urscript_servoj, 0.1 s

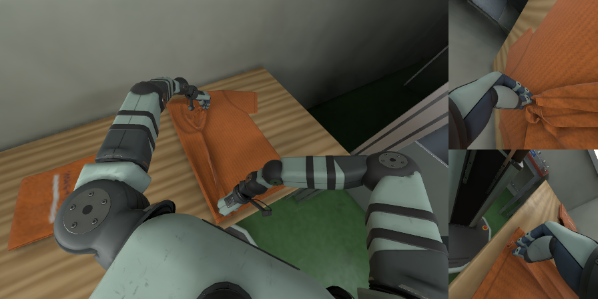R joints 87 6 62 113 34 -8 -126, 218 63 26, -1 0 -100, -75 66 1, 0, tips 13 30 105, 18 43 106, 3 42 107, -10 38 103. L joints 90 28 -5 37 -38 -22 -38, 638 384 32, 4 6 -100, -83 56 0, 0, tips 13 -37 105, 18 -44 106, 2 -43 107, -10 -38 103. Torso joints 761. Base. Head 25 60. Camera 116 30 677, 45 21 -87, 42 -91 0
servoj([1.5110, 0.1099, 1.0810, 1.9693, 0.6016, -0.1454, -2.2005]) # right
rq_move(255) # right
set_thumb([0.013, 0.030, 0.105]) # right
set_index([0.018, 0.043, 0.106]) # right
set_middle([0.003, 0.042, 0.107]) # right
set_ring([-0.010, 0.038, 0.103]) # right
servoj([1.5633, 0.4867, -0.0883, 0.6526, -0.6696, -0.3904, -0.6581]) # left
rq_move(255) # left
set_thumb([0.013, -0.037, 0.105]) # left
set_index([0.018, -0.044, 0.106]) # left
set_middle([0.002, -0.043, 0.107]) # left
set_ring([-0.010, -0.038, 0.103]) # left
set_torso([0.761])
set_base([0.000, 0.000, 0.0000])
set_head([0.4351, 1.0469])

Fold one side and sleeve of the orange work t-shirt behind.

servoj([1.5079, 0.1100, 1.0765, 1.9618, 0.5995, -0.1475, -2.2073]) # right
rq_move(254) # right
set_thumb([0.019, 0.071, 0.078]) # right
set_index([0.014, 0.018, 0.091]) # right
set_middle([0.005, 0.026, 0.097]) # right
servoj([1.5287, 0.4869, -0.0650, 0.6121, -0.6647, -0.4014, -0.6548]) # left
set_thumb([0.019, -0.076, 0.078]) # left
set_index([0.015, -0.020, 0.092]) # left
set_middle([0.005, -0.027, 0.097]) # left
set_ring([-0.010, -0.039, 0.102]) # left
set_base([0.000, 0.000, -0.0001])
